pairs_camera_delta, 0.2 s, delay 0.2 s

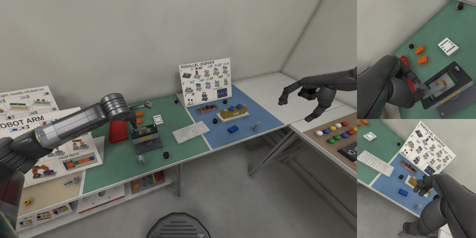R 363 -31 391, 0 71 71, -34 -67 66, 66, tips 15 6 125, 24 88 125, 6 87 125, -10 40 66, -21 39 60. L -209 27 611, 1 71 71, 28 68 -68, 3, tips 15 -34 124, 16 -59 125, 7 -45 63, -10 -42 56, -22 -42 51. Base. Head 0 45. Camera 1468, 0 -70 -71

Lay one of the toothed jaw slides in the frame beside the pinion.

R: position x=-1 y=+0 z=-1 rotation rx=+0.1 ry=+0.0 rz=+0.0 grip=+1 thumb thumb_x=+0 thumb_y=+0 thumb_z=+0 index index_x=+0 index_y=+0 index_z=+0 middle middle_x=+0 middle_y=+0 middle_z=+0 ring ring_x=+0 ring_y=+0 ring_z=+0 little little_x=+0 little_y=+0 little_z=+0 | L: position x=+3 y=+7 z=+13 rotation rx=-0.1 ry=-2.7 rz=-2.7 grip=-3 thumb thumb_x=+1 thumb_y=-14 thumb_z=-5 index index_x=+2 index_y=+14 index_z=-5 middle middle_x=+0 middle_y=+0 middle_z=+0 ring ring_x=+0 ring_y=+0 ring_z=+0 little little_x=+1 little_y=+1 little_z=+1 | base forward=+0 left=+0 turn_left=+0.0 | head pan=-0.1 tilt=+0.0
